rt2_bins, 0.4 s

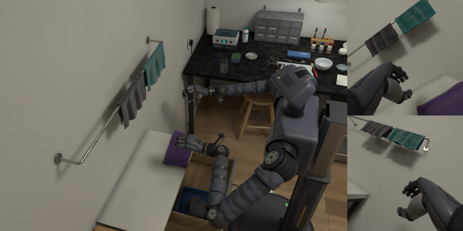R 636 -337 234, 74 43 -51, 49 18 85, 39, tips 15 20 124, 21 74 126, 4 74 125, -13 74 122, -27 77 110. L 538 66 280, 76 -10 -64, -64 0 -77, 29, tips 15 -25 125, 21 -69 125, 4 -69 125, -13 -70 122, -28 -71 110. Base. Camera 159 1063 1458, 28 -68 -68, -94 -33 -6

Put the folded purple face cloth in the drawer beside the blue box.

0 133 122 81 109 172 100 151 128 128 128 128 128 128 128 128 128 128 128 128 128 128 128 128 128 128 128 128 128 178 128 128 128 128 128 128 128 128 128 128 128 128 128 128 128 128 128 128
